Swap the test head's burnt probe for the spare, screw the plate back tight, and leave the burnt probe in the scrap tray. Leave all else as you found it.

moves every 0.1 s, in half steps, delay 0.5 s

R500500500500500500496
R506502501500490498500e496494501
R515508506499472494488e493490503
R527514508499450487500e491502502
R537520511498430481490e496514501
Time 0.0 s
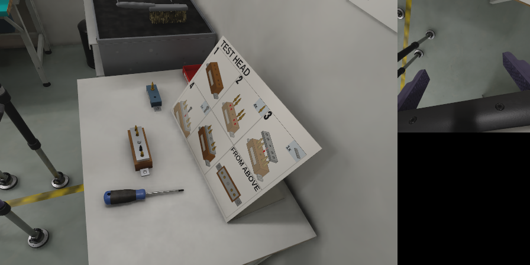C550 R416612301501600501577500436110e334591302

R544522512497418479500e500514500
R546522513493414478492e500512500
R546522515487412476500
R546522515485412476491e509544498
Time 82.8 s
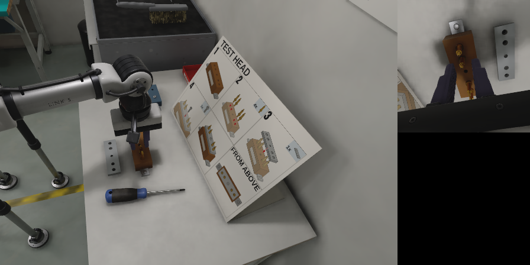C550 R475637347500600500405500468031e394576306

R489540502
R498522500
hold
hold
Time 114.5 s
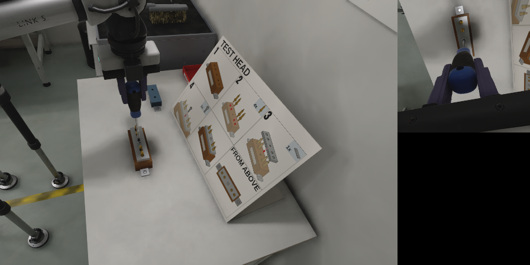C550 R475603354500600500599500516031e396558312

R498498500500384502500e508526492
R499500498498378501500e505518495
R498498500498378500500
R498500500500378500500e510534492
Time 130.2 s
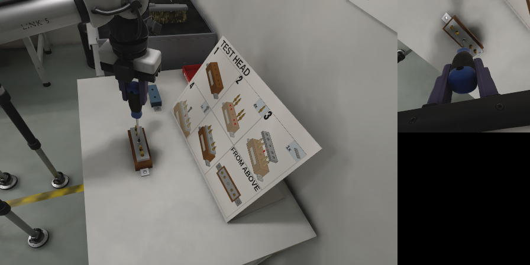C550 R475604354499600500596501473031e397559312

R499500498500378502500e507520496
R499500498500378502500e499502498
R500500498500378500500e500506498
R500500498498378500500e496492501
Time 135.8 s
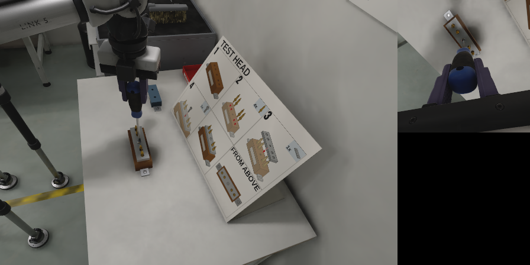C550 R475603354500600500599500513031e397561312

R499500498500378500500e500504498
R501500496500378500500e496492501
R502500499498378500500e500500500
R502498499498378500500e502502500
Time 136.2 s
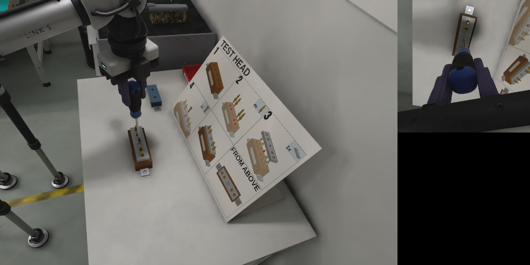C550 R475603354500600500554500584031e399566310

R502500499500376500500e500500500
R502500499500378502500e502504500
R502500500498378500500e500494502
R502500500498378500500e502500500
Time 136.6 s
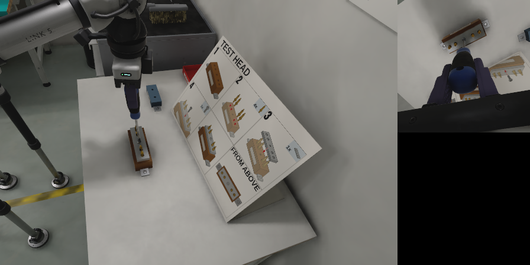C550 R475603353500600500470500596031e399566310

R502498500498378500500e500500500
R502500500500378500500e502500500
R501500502500376500500e502502500
R500500502500376500500e500494502
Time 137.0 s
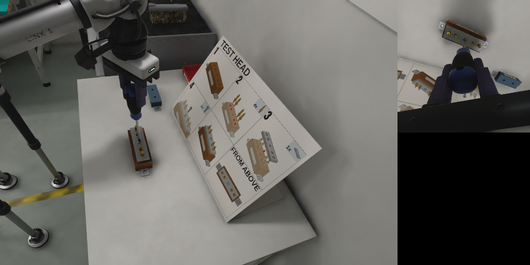C550 R475603353500600500408500539031e399567310

R500500502498378500500e504502501
R502500500498386500500e504502501
R501508502500426500500e500494502
R500514502500470500500e494490501
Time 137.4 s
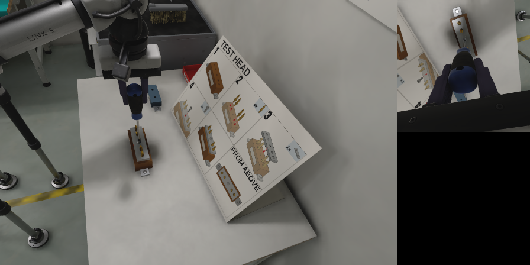C550 R476603353500600500411500455031e399566310

R500512500e494490501
Re496498499
hold
hold
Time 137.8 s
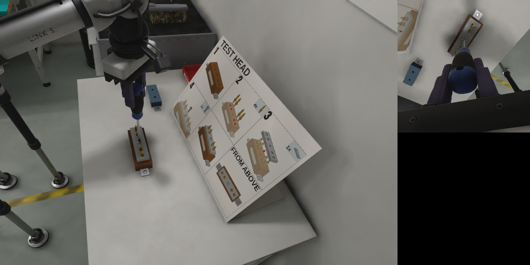C550 R476603353500600500472500404031e399566311

R502510499500550500500
R502510499500598500500e489478504
R500510498500622498500e484466507
R500510498500624498500e482466506
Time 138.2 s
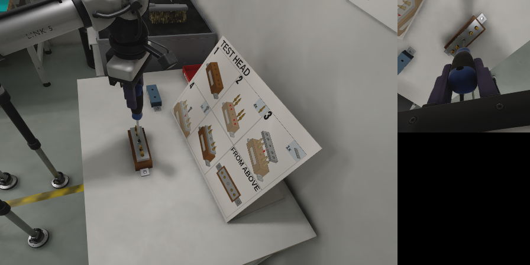C550 R476604353500600500478500402031e399564311

R500510498502624499500e492492500
R500510498502624499500e494498499
R500510500502626499500e499512494
R500510500500626498500
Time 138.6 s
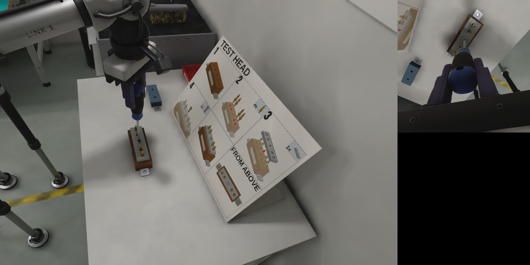C550 R476604353499600500440499420031e397560312

R500510500500626498500e499512494
R500510500502624499500e495502497
R500510500502624499500e495508495
R500510502500626498500e496500499
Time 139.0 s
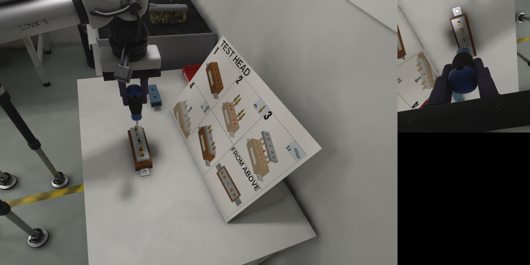C550 R475604353500600500400500494031e396558312

R501510502500626498500e499510496
R501510502500624498500e497502497
R502510500502624499500e499510496
R502510500500626498500e497504497
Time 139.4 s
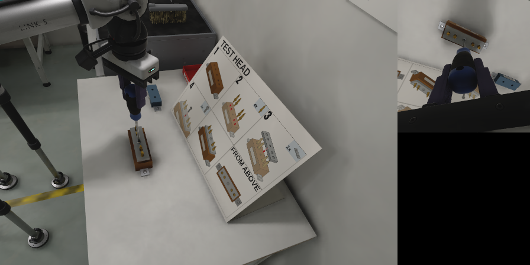C550 R475604353499600500431500573031e396558312

R502512500500626498500e499510496
R501512502500626498500e499502498
R504512501500624498500e499502498
R504512501500624498500e499502498
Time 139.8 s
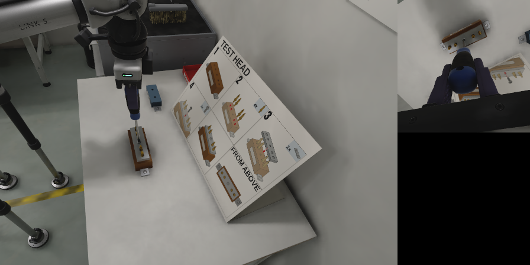C550 R475604353499600500511500599031e396558312

R504512501500626498500e500506498
R504510499500618498500e501510496
R502504499500576498500
R502496499500524498500
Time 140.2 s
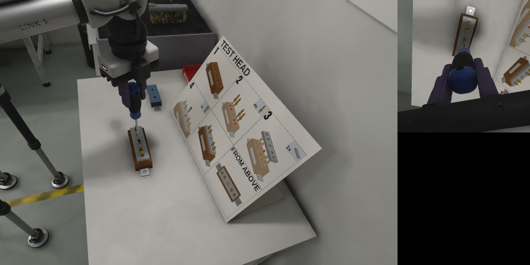C550 R475604354499600500584500555031e396558312

R500496500500460498500
R500496500499410498500e508528492
R498500500498384500500e506522493
R498500500500378500500e505518495
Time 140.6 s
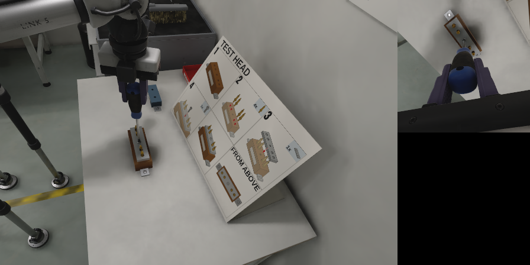C550 R475604354499600500597501477031e397558312

R499500498500378502500
R499500498500378502500e512536493
R499502498500378500500e502508499
R499500498498378500500e500500500
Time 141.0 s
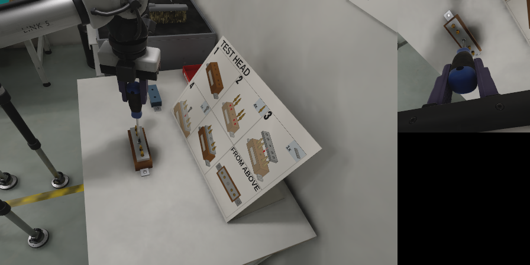C550 R475603354500600500599500513031e398562311

R500500498498378500500e496492501
R500500498500378500500e500500500
R500500498500378500500e502508499
R502500499498378500500e500500500
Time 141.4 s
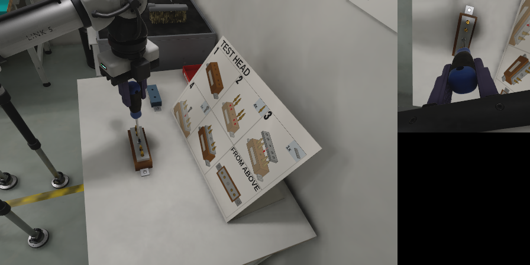C550 R475603353500600500554500584031e399567310

R502500499498378500500e504502501
R502500500498378500500e500492502
R502500500500376500500e502500500
R502500500500376500500e504502501
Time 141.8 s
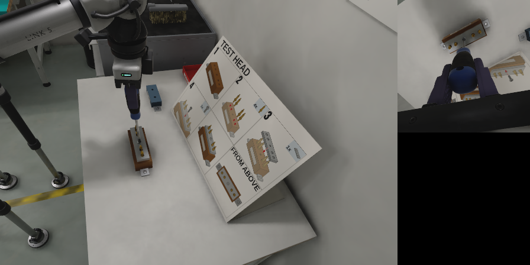C550 R475603353500600500471500596031e399567310

R502500500500378500500e502502500
R502500500498378500500e504504501
R502500500498378500500e501496502
R501500502500378500500e500500500
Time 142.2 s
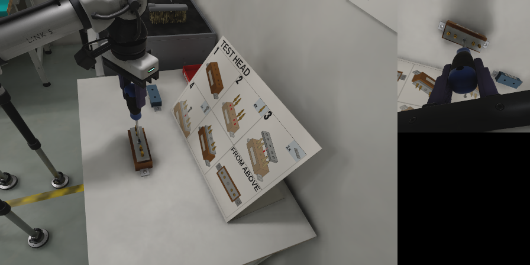C550 R475603353500600500408500540031e399566310

R501498502500378500500e500494502
R501502502498386500500e500494502
R500508500498426500500
R500514500500470500500
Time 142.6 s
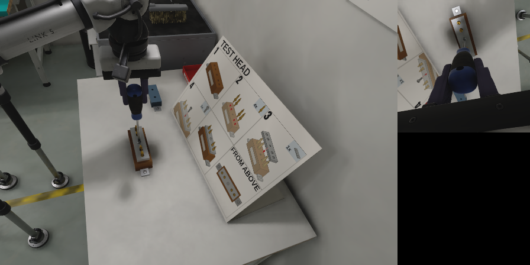C550 R476603353500600500411500455031e399567310

hold
R502512500
hold
hold
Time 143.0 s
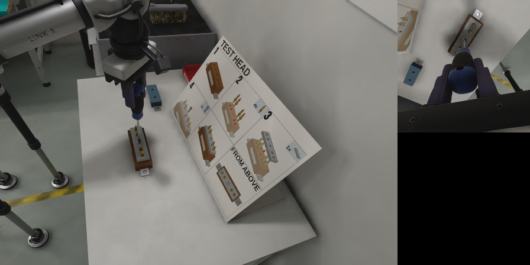C550 R476604353500600500471500404031e399566311

R502512499500548498500e492488500
R500512498502596499500e485474503
R500512498502622499500e483468504
R500512498502624499500e484466507
R502512499502626500500
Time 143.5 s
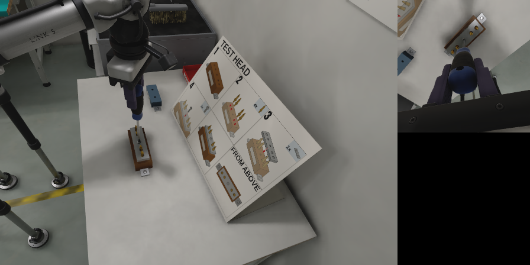C550 R476604353500600500477500403031e400567311

R500512500502626499500e496494501
R500512500500626498500e496500499
R500512500502624499500e499510496
R500512500502624499500e497502497
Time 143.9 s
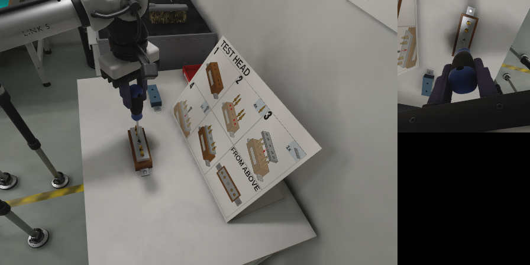C550 R475604353500600500417500444031e397560312

R500512500502626499500e499510494
R500512500502628499500e497502497
R502512500502624499500e501514494
R502512500502596499500e499510496
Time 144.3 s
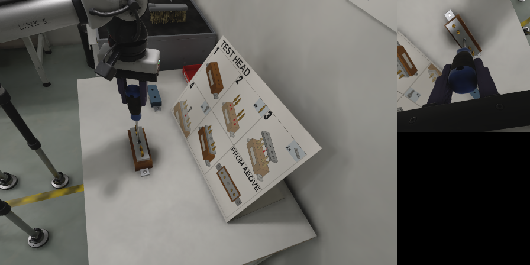C550 R475604353500600500404500527031e396558312

R502502500500474500500e498494501
hold
hold
hold
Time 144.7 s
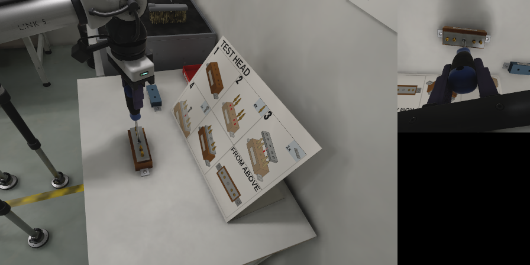C550 R475604353500600500456500590031e396558312

hold
R500500500500504500508
R500500500500512500500
R500500500500516500500
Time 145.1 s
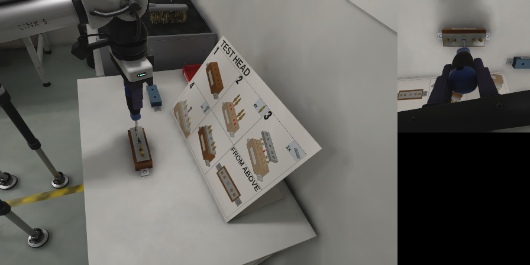C550 R475604353499600500447500585031e396558312

R500498500500516500500
R500482500500510500500
R503466495500506498500
R520464476501506494500e497488505
R538476453503510488500e496494501
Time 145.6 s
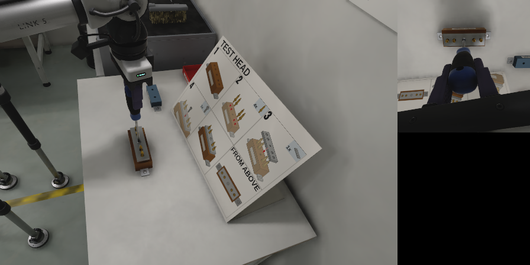C550 R475604353499600500452500588031e396557312

R557502431504516482500
R571524418505518479500
R574538411507520477500e502542482
R572542412508520475500e500546482
